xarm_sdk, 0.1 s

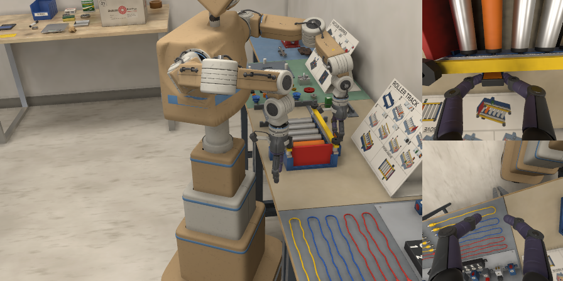R 338 -331 186, 0 0 -100, -9 100 0, 40, tips 0 -29 146, 0 28 146. L 456 139 80, 0 1 -100, -43 90 0, 31, tips 0 24 145, 0 -23 146. Base. Camera 622 -1476 995, -35 79 -50, 93 37 -5
right.set_servo_cartesian([338.3, -330.9, 185.9, 179.9, 0.2, -174.6])
right.set_gripper_position(272)
right.move_thumb(0.0, -28.6, 145.9)
right.move_index(0.0, 28.3, 146.1)
left.set_servo_cartesian([456.2, 139.4, 79.5, 179.8, 0.4, -154.4])
left.set_gripper_position(209)
left.move_thumb(0.0, 24.3, 144.9)
left.move_index(0.0, -23.3, 145.6)
base.move(0.0, 0.0, 0.0)

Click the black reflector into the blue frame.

right.set_servo_cartesian([339.2, -330.8, 185.7, 180.0, 0.2, -174.6])
right.set_gripper_position(273)
right.move_thumb(0.0, -28.3, 145.8)
right.move_index(0.0, 27.6, 146.0)
left.set_servo_cartesian([456.2, 139.8, 77.1, 179.8, 0.3, -154.4])
left.set_gripper_position(108)
left.move_thumb(0.0, -0.8, 135.0)
left.move_index(0.0, 15.2, 127.2)
base.move(0.1, -0.2, 0.0)
